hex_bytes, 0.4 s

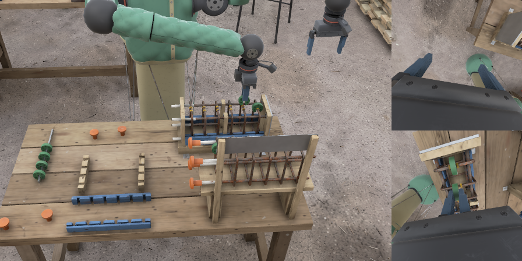R 199 934 1209, 0 100 0, 8 0 -100, 11. L 505 825 1356, 0 100 0, -99 0 -13, 110. Base. Camera 1154, 1 68 74, 100 -2 0

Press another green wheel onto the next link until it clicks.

7FB81B846800800800FF3800800800800800800000800800800
